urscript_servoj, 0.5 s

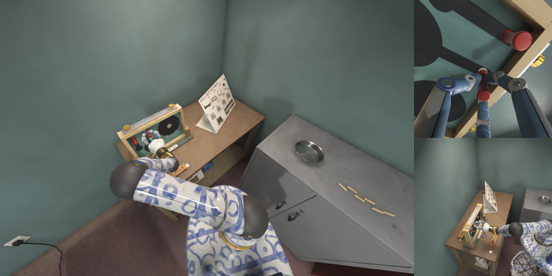R joints -70 64 -37 116 22 -74 29, 588 348 232, 89 46 2, -2 -1 100, 7, tips 0 -12 145, 10 6 146, -10 6 146. Torso joints 577. Base. Camera 14 134 835, 61 -14 -78, -22 -97 0
servoj([-1.2135, 1.1249, -0.6417, 2.0252, 0.3764, -1.2868, 0.4978])
rq_move(242)
set_thumb([0.000, -0.012, 0.145])
set_index([0.010, 0.006, 0.146])
set_middle([-0.010, 0.006, 0.146])
set_torso([0.577])
set_base([0.000, 0.000, 0.0000])

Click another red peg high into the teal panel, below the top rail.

servoj([-1.1914, 1.1391, -0.6415, 1.9616, 0.3679, -1.2460, 0.4879])
rq_move(219)
set_thumb([0.000, 0.010, 0.131])
set_index([-0.019, -0.011, 0.121])
set_middle([0.020, -0.010, 0.122])
set_base([0.000, 0.000, -0.0001])
